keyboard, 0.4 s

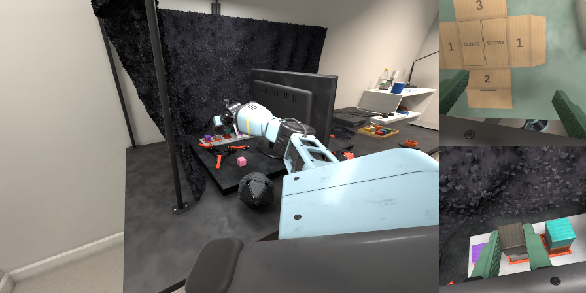R -10 328 862, -34 61 72, 90 0 43, 29. L -265 245 -227, -9 98 -19, -17 17 97, 110. Base. Head -69 27. Camera 1190, 0 46 89, 100 0 0

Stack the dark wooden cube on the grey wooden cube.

R> f13 w3 x8
